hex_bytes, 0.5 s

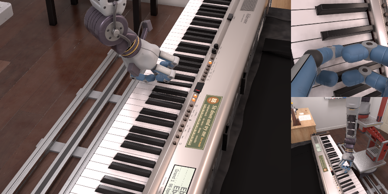R 28 703 1036, 51 79 33, 81 -33 -48, 0, tips 0 1 147, 18 11 108, -18 11 108, -18 -11 108. Camera 809, -2 59 80, 100 3 0

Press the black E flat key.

7D67E367A800800800FFF8017F77F2800800800800800800800800800
